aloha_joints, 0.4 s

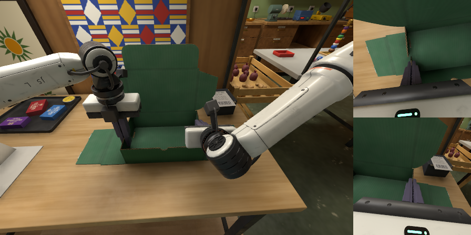R joints 116 31 -132 137 -150 87 -50, 504 -178 838, 86 -14 -49, -16 -99 -1, 2. L joints 95 22 -87 87 -86 95 -124, 484 74 827, 0 0 -100, -17 -99 0, 2. Torso joints 205. Base. Camera 152 -18 1184, 75 -17 -64, -22 -98 0
[1.657, 0.383, -1.513, 1.527, -1.496, 1.662, -2.161, 0.01, 2.028, 0.534, -2.311, 2.393, -2.624, 1.515, -0.881, 0.01, 0.205, 0.000, 0.000, 0.000]

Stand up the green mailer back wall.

[1.657, 0.377, -1.512, 1.514, -1.490, 1.668, -2.168, 0.22, 1.998, 0.517, -2.326, 2.391, -2.643, 1.528, -0.862, 0.00, 0.205, 0.000, 0.000, 0.000]
